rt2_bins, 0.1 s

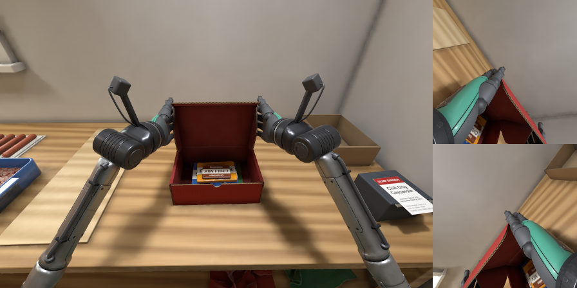R 608 -65 1086, 48 88 -6, 83 -47 -31, 29, tips 56 104 74, 27 143 97, 5 154 102, -17 145 97, -39 125 82. L 602 36 1088, 49 -87 -5, -82 -48 31, 29, tips 55 -104 74, 26 -143 97, 4 -153 102, -16 -147 95, -41 -129 77. Base. Head -1 27. Camera 150 -3 1310, 82 -2 -57, -3 -100 0

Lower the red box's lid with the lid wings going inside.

0 122 128 126 126 129 134 177 128 128 128 128 128 128 128 128 128 128 128 128 127 127 129 121 128 126 130 129 121 177 128 128 128 128 128 128 128 128 128 127 127 128 128 128 128 128 128 128 128 128
